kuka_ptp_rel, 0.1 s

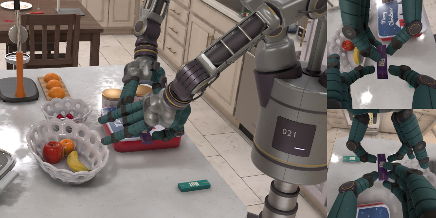R joints 65 20 20 126 64 23 -66, 565 -471 189, 59 30 -75, 63 -75 20, 28, tips 0 -24 230, 37 17 232, 0 32 236, -37 16 232. L joints -37 71 -10 66 33 56 -38, 619 -434 173, -27 -49 -83, -65 73 -22, 41, tips 0 37 208, 37 -147 221, 0 -33 210, -37 -137 228. Torso joints 257. Camera 2016 159 994, -84 -32 -43, -40 91 10

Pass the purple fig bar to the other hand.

R: GRIP(13.3)
L: GRIP(42.7)
L: SET_index({index_x 0.0, index_y -9.7, index_z -8.3})
L: SET_ring({ring_x 0.0, ring_y 1.3, ring_z 1.7})
